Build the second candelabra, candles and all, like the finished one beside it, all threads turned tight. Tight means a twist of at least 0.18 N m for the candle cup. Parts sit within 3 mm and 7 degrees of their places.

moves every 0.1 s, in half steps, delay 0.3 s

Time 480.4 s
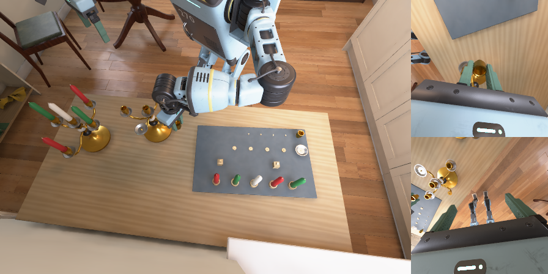C566 R402615397499600499428500570110e380593463 L464669333501600500449501414028e537608333

L410480494498486501500e406492523
L434484495500490500500e433494521
L458490497
L482496498
hold
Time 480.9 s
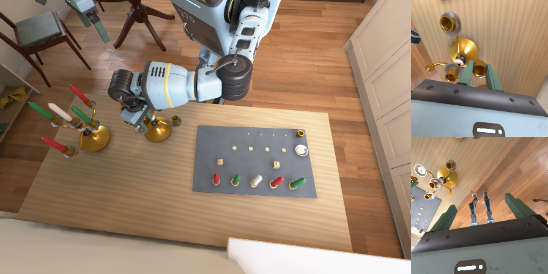C566 R402615397500600499428500570110e380593463 L439664331501600500459501409028e515606337

hold
L502498499500498500500
hold
L500500500
hold
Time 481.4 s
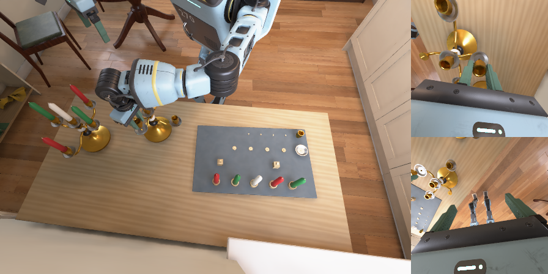C566 R402615397500600499428500570110e380592464 L434662331500600500461501408028e510605339

hold
L496512501
L491524504
L490528502
L494524500
L498518501
